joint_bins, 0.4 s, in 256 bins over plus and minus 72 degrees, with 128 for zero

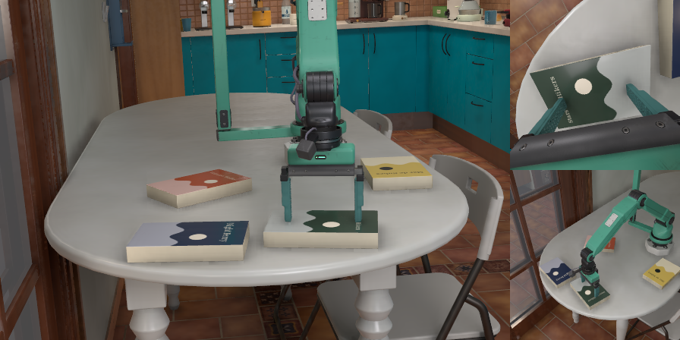R joints 10 47 77 56 4, 558 -97 40, 0 0 -100, -25 -97 0, 110. Camera 1761 -321 420, -97 9 -24, 10 99 -4

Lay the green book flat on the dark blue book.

128 125 126 133 126 255
